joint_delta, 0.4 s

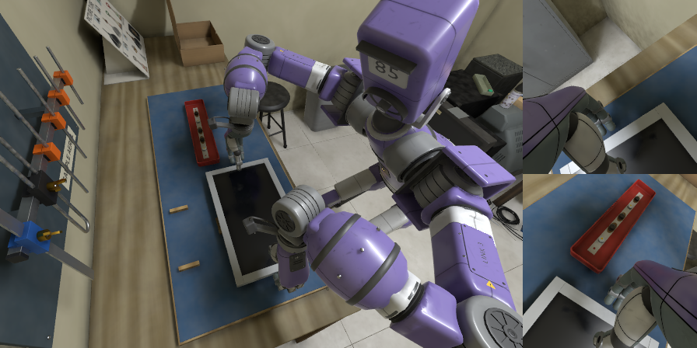R joints 143 47 -91 116 95 -104 159, 496 -154 72, 3 42 -91, 1 -91 -42, 41, tips 15 17 124, 21 73 125, 4 73 125, -13 77 122. L joints 147 51 -97 117 95 -100 155, 497 176 71, 4 -43 -90, -2 -90 43, 41, tips 15 -17 124, 21 -73 125, 4 -74 124, -12 -77 121. Torso joints 179. Base. Camera 620 340 660, -24 -57 -78, -94 34 4

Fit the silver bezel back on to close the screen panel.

R509468510488518490521503t500500500i500503500m500503501r500499500 L523469493491524501520503t500501500i500497501m500497501r500500500
